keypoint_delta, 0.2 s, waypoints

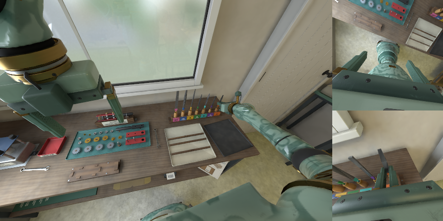R 376 527 566, -14 51 85, 99 -1 17, 10. L -162 192 144, 1 100 1, 95 -1 31, 110. Base. Camera 1348, 0 73 69, 100 0 0

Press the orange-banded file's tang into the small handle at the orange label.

R501500499486501497514501501 L500500500 B500500500
